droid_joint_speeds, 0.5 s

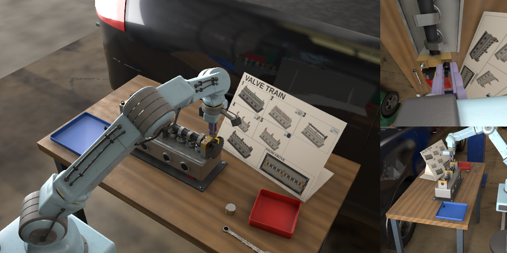R joints 41 44 44 81 -55 80 -114, 617 -167 196, 0 -1 -100, 99 14 0, 12. Torso joints 493. Base. Camera -224 -666 1030, 63 44 -64, 57 -82 0

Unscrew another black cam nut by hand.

[-0.01, 0.00, -0.01, -0.01, 0.01, 0.02, 0.03, 0.63, 0.000, 0.000, 0.000, 0.000]
